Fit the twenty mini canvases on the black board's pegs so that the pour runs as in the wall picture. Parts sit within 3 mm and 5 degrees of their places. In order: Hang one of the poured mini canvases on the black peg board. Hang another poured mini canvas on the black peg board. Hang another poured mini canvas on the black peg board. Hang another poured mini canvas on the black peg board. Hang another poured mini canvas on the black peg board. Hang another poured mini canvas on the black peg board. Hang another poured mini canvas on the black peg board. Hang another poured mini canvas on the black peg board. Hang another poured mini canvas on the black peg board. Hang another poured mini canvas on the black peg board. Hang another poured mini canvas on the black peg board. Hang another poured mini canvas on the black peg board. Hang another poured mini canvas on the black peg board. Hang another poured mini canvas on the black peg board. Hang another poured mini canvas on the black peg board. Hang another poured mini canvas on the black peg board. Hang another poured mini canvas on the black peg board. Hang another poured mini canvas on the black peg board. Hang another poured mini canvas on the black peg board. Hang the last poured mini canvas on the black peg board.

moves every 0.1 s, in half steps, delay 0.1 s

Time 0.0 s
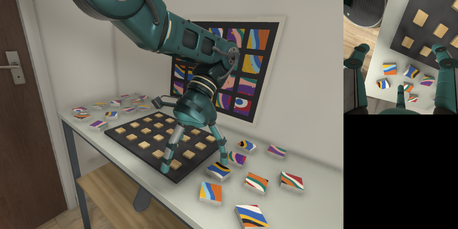C524 R516568346500600500572500570148t500416653i573542653m427542653e478485324

hold
R504500502502500499500t500506500i495497500m505497500
R510502502503498495500t500512500i490494500m510494500
R522504502509494485500t500511500i490494500m510494500
R534506501516488475500t500509500i491495500m509495500
R534504491519484469500t500506500i491495500m509495500
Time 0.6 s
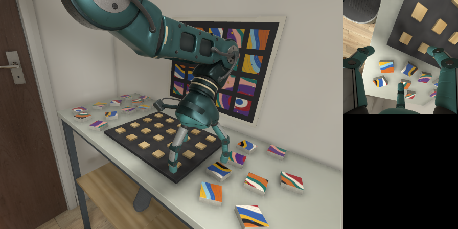C524 R520568347507600505569491572128t500427653i563536653m437536653e476489322

R524498476518480465500t500505500i491495500m509495500
R512494457511476466500t500505500i491495500m509495500
R500492426500468472500t500507500i491495500m509495500
R487492398489464480500t500508500i491495500m509495500
R474498385483468491500t500508500i496498500m504498500
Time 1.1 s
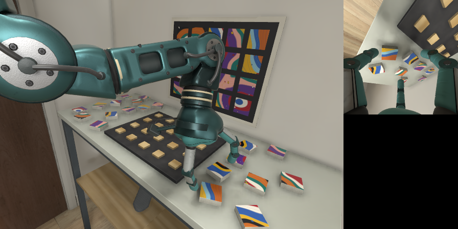C524 R524567334531593518545469584102t500437653i550529653m450529653e459509307

R466504384478472502500t500508500i496498500m504498500
R462508385476476509500t500508500i497498500m503498500
R460508383477480516500t500498500
R460506383481486521500t500507499i485491497m515491497
R459504384483488524500t500503500i499499500m501499500
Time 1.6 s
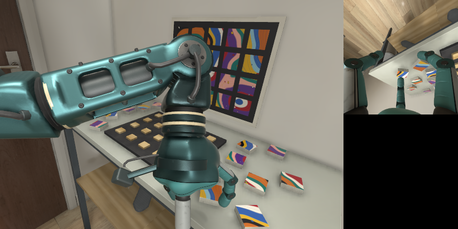C524 R514569303521597507525488596087t500445653i544525653m456525653e445518294

R459502384487490526500t500509499i492495499m508495499
R459502382492490525500t500501500i507504501m493504501
R465500379495484519500t500499500i505503500m495503500
R470502383497480512500
R479504394498478504500
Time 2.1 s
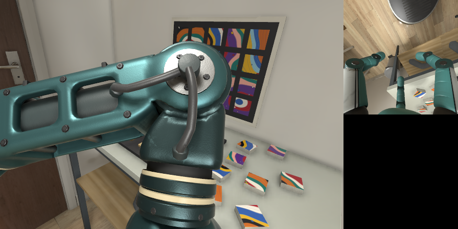C524 R503569270501600501514499599080t500451652i542524652m458524652e440520285

R484506413498480501500
R491506443499486498500
R496506473499492498500
R500502490
hold
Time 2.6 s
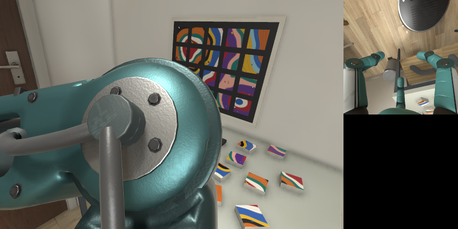C524 R499570254500600500501500600083t500450653i543525652m457525652e435521281

hold
hold
B505500507
B515500522
B527501540
R506502508498498501500 B536502555
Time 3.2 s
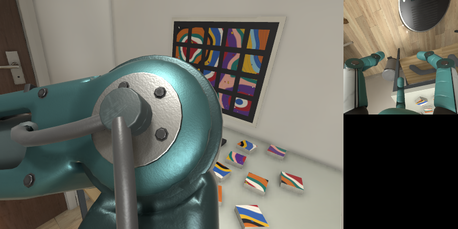C524 R501570257500600500498500600083t500450653i543525652m457525652e436521284

B541502561
B540502558
B534502549
B522501533
B510500512
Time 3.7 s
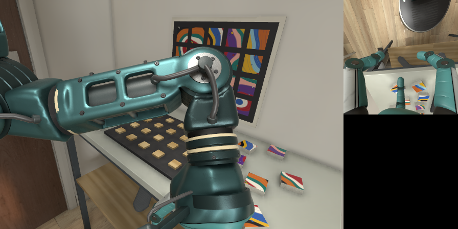C524 R515571294500600499477501597083t500450653i543525652m457525652e445521305

R496498491 B509500497
B519500489
B534500482
B547499476
B556499472
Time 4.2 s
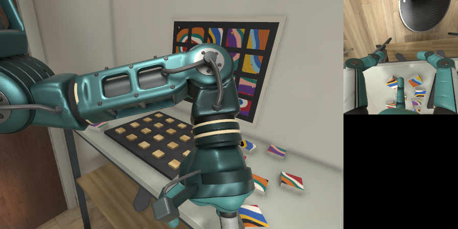C524 R519570300500600501477499597083t500450653i543525652m457525652e451521313

R505502506 B561499471
R501500497500502500500 B561498470
B558498470
B551499475
B541499482
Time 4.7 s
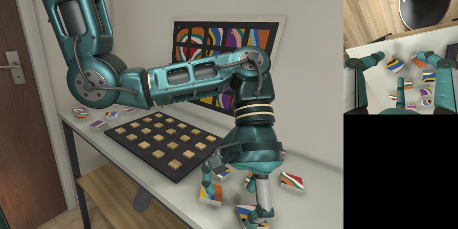C524 R538571316500600500489500599083t500450653i543525652m457525652e471521336

B529500486
R497498499 B514500493
R495498496
hold
hold
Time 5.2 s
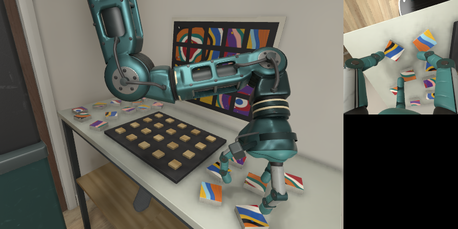C524 R547571323500600499493501600083t500450653i543525652m457525652e480521345

hold
hold
hold
hold
hold
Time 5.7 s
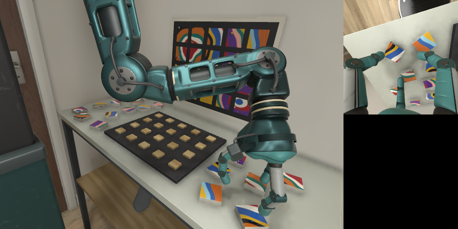C524 R547571322500600500493500600083t500450653i543525652m457525652e480521345

hold
Rt500494500i497498500m503498500
Rt500487500i488493501m512493501
hold
Ri488493500m512493500
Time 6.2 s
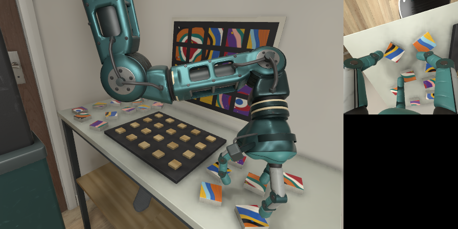C524 R546570322500600500493500600082t500444653i540523652m460523652e480521345

Ri490494500m510494500
Rt500499500
hold
hold
hold
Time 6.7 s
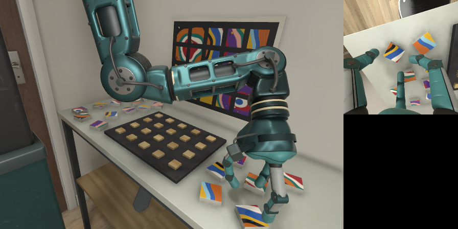C524 R546570322500600500493500600065t500437653i526515653m474515653e480521345

hold
hold
R500510500
R503520501
R504530502
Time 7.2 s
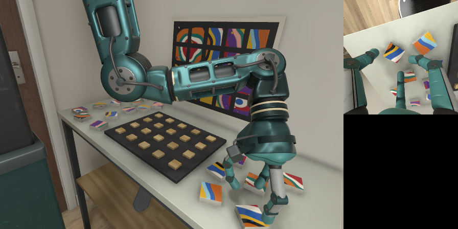C524 R546572322500600500493500600064t500437653i525515653m475515653e480521345

R504534502
R503536501
R503534501500502500500
R500528500
R500524500
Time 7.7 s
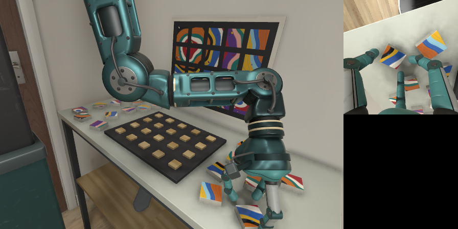C524 R547581322500600500494500600064t500437653i525515653m475515653e480521345

hold
R500504500
hold
hold
Rt500511500i492496500m508496500
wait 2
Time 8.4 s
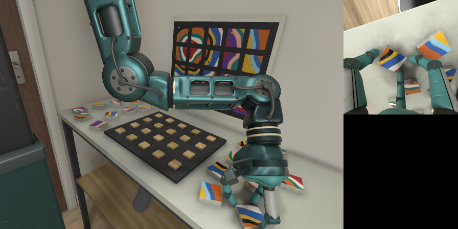C524 R547583322500600500494500600061t500439653i524514653m476514653e480521345

hold
Rt500503500i497498499m503498499
Rt500505499i496498498m504498498
Rt500507499i495497497m505497497
Rt500508499i495497497m505497497
Rt500508499
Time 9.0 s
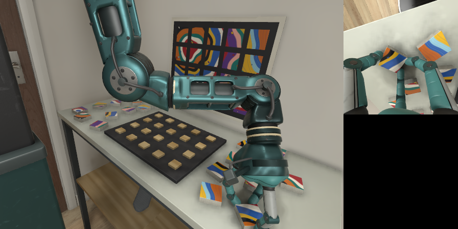C524 R547583322500600500494500600044t500447652i517510652m483510652e480521345

Rt500509500
hold
hold
R500488500
R500476500
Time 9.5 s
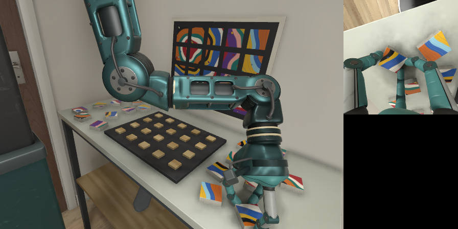C524 R547583322500600500494500600044t500447653i516510652m484509652e480521345

R497462507500496500500
R492454517500490500500
R480452545500472500500
R465458572500456500500
R451472592500444500500
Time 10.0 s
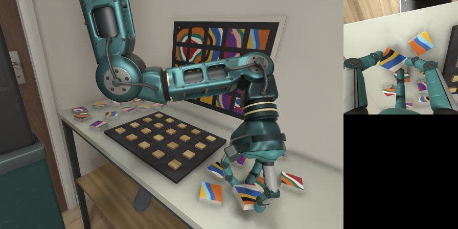C524 R544572329500600500480500598044t500447653i516510652m484509652e477522345

R444488599501438502500
R438498601501434502500
R436500597503434501500
R434502596503436501500
R433502594503436501500
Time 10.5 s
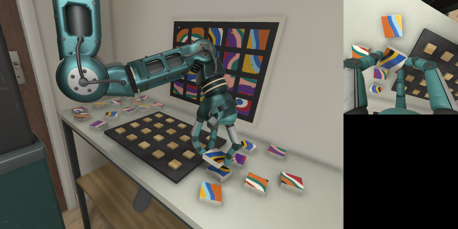C524 R529569355500600499429501571044t500447653i516510652m484510652e458522343

R431502593503436501500
R427502591501438502500
R423502589501438502500
R420500586503438501500
R416502579503438501500
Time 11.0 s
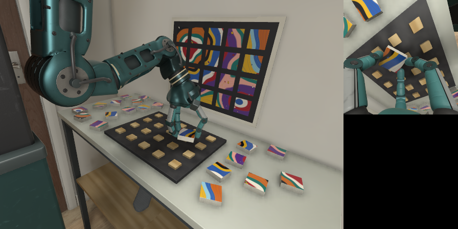C524 R509569379501600499402501520044t500447653i516510652m484510652e453520331

R410502574501436502500
R405502567502436503500
R402502562502436503500
R399502554501434502500
R398504545501434502500
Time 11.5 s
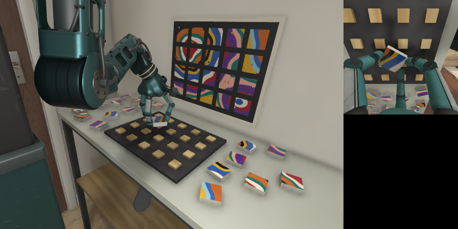C524 R485570397501600500407501463044t500447653i516510652m484509652e462520325

R408510539501438502500
R425516532499448503500
R451518521499466503500
R476518511502484503500
R491512504
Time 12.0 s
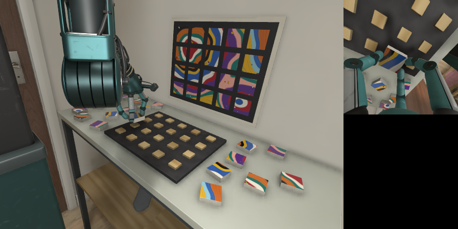C524 R466573405501600499433500426044t500447653i516510652m484510652e469521328

R498506501501498502500
hold
R500500500
R500500500
R500508500
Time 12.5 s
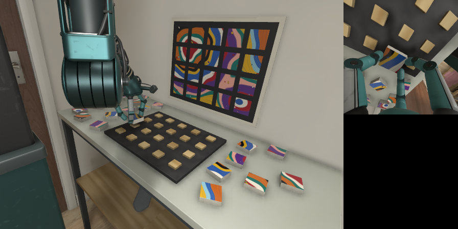C524 R465574405500600500434500425044t500447653i516510652m484509652e469521328

R501518502
R501522502500498500500
R501522502
R500518500
R500514500
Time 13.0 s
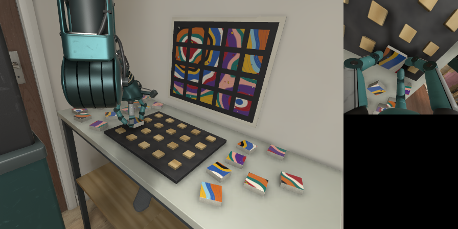C524 R465579406500600500435500424044t500447653i516510652m484509652e469521328

hold
hold
hold
Rt500485499i506503499m494503499
Rt500480498
Rt500480498i506503499m494503499
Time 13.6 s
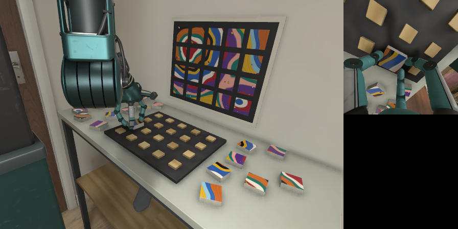C524 R465580406500600500435500424046t500445653i517510651m483510651e469520328

Rt500493499i507504501m493504501
Rt500504501m495503502
Rt500508502i503502502m497502502
Rt500507501
hold
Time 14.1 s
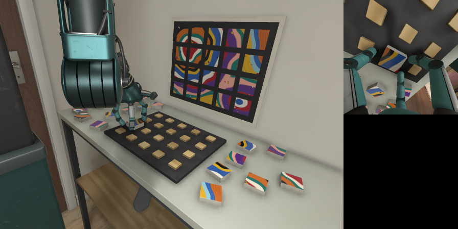C524 R465580406500600500435500424068t500432652i526515652m474515652e469520328

Rt500502500
hold
hold
R500488500
R502476499
R511466498500506500500
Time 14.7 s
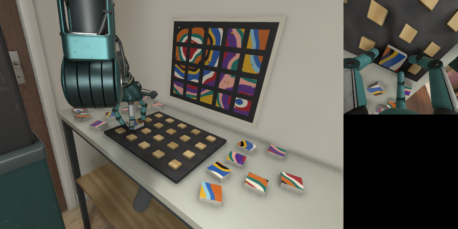C524 R465578406500600500435500424065t500436653i526515653m474515653e469520328

R524462496500512500500
R552466491500528500500
R580474486499542498500
R598486484499550498500
R605494484500554500500
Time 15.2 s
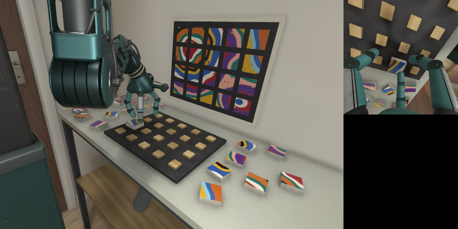C524 R479570403500600500419500442065t500436653i526515653m474515653e466520327

R610498483500556500500
R610500483499558498500
R610500483498558497500
R611500482499556498500
R612500484499556498500
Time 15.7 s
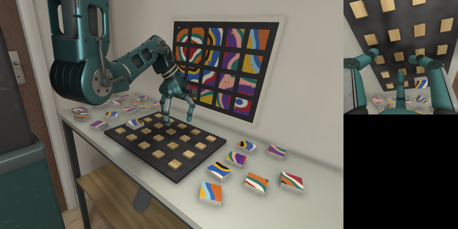C524 R507570398499600500400499490065t500436653i526515653m474515653e461522337

R612500484499558498500
R612500484498558497500
R611500482498558497500
R611500482499558498500
R612500484499556498500
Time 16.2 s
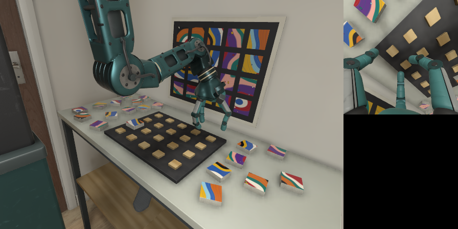C524 R537570393499600500409499542065t500436653i526515653m474515653e472522354

R610502483499556498500
R602506483499554498500
R589514485499546498500
R570522489499536498500
R540524495499520498500
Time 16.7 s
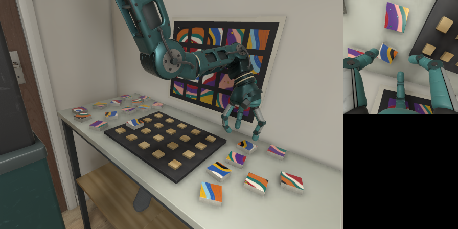C524 R564572389499600500439500579065t500436653i526515653m474515653e496514366

R515520497501508497500
R502512499
hold
hold
hold
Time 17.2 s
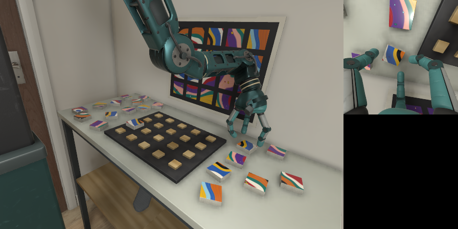C524 R567576388500600500444500583065t500436653i526515653m474515653e501511368

R501512502498494501500
R499522503498488501500
R499526503500488500500
R498526501500492500500
R500524500500496500500
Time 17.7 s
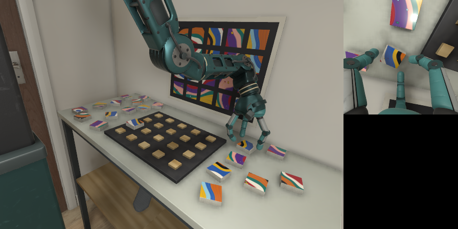C524 R567580389500600500438500579065t500436653i526515653m474515653e501511368

R502518499
hold
R500502500
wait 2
Rt500512500i493496500m507496500
hold
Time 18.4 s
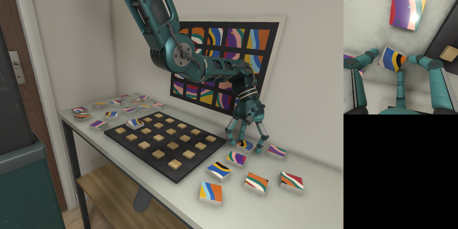C524 R567583389500600500437500578065t500436653i526515653m474515653e502511369

Ri493496500m507496500
Rt500503500i496497500m504497500
Rt500502500i496498500m505497500
Rt500504500i494497499m506496499
Rt500505499i493496498m507496498
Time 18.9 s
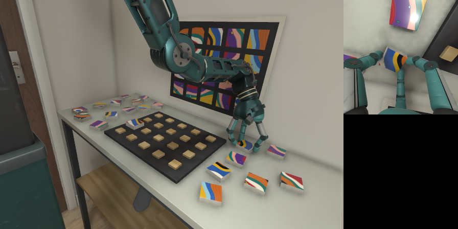C524 R567583389500600500437500578047t500447653i519511653m481511653e502511369

Rt500506499i493496497m507496497
Rt500508499m505497496
Rt500510500i497498498m503498497
hold
hold
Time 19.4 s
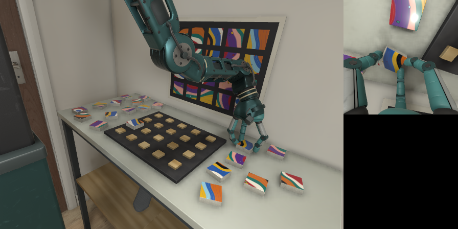C524 R567583389500600500437500578042t500446652i515508652m485509651e502511369

R500488500
R498476501
R495464503
R486458507500498500500
R459454521500496500500
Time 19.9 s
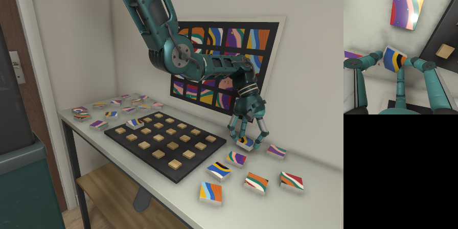C524 R567579389500600500437500578042t500446653i515509652m485509651e500511368

R429456534500494500500
R405470545500492500500
R392486552501490502500
R387498555501490502500
R387502555501490502500
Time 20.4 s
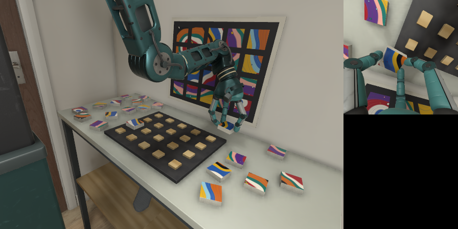C524 R548570398501600500433500574042t500447653i515509652m485509651e487517367

R387502555500490500500
R392504554500490500500
R403510549501492502500
R417516542499494503500
R446518527499496503500
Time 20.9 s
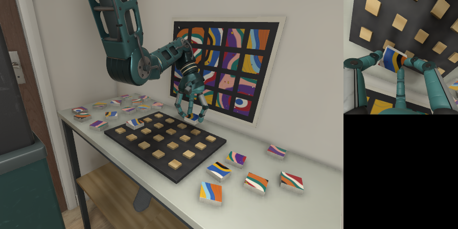C524 R519570413501600500426501568042t500447653i515509652m485509651e475519366

R475518512
R492512503
hold
hold
hold
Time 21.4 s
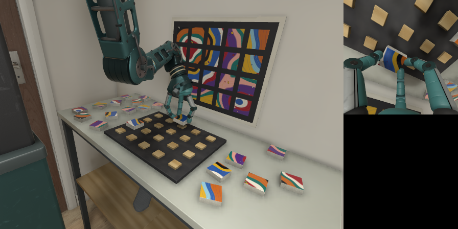C524 R511574416500600500425500566042t500447653i515509652m485509651e473519367

R502508499
R502518499500498500500
R502524499
R500522500
R500516500
